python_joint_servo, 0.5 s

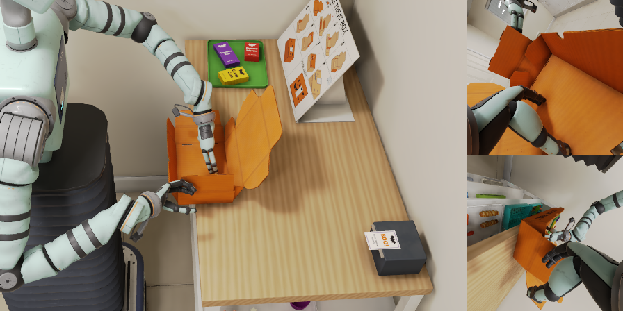R joints -13 32 -10 132 64 -44 -90, 385 -193 968, 93 0 -37, -2 100 -3, 48, tips 12 9 104, 18 70 105, 3 69 105. L joints 50 38 -65 93 80 -50 -17, 450 34 873, 20 0 -98, -9 100 -2, 81, tips 14 8 102, 18 -85 105, 4 -90 105. Torso joints 330. Base. Camera 330 -1158 2190, 11 67 -73, 99 -9 6
right.servo_j([-0.233, 0.554, -0.168, 2.295, 1.117, -0.767, -1.577])
right.gripper.move(0.048)
right.move_thumb(0.012, 0.009, 0.104)
right.move_index(0.018, 0.070, 0.105)
right.move_middle(0.003, 0.069, 0.105)
left.servo_j([0.878, 0.660, -1.138, 1.627, 1.394, -0.881, -0.295])
left.gripper.move(0.081)
left.move_thumb(0.014, 0.008, 0.102)
left.move_index(0.018, -0.085, 0.105)
left.move_middle(0.004, -0.090, 0.105)
torso.move(0.330)
base.move(0.000, 0.000, 0.000)

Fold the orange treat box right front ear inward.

right.servo_j([-0.213, 0.500, -0.197, 2.332, 1.034, -0.830, -1.496])
right.move_thumb(0.013, 0.009, 0.104)
right.move_middle(0.003, 0.070, 0.105)
left.servo_j([0.877, 0.647, -1.152, 1.607, 1.380, -0.890, -0.295])
left.gripper.move(0.068)
left.move_thumb(0.016, 0.006, 0.103)
left.move_index(0.021, -0.074, 0.107)
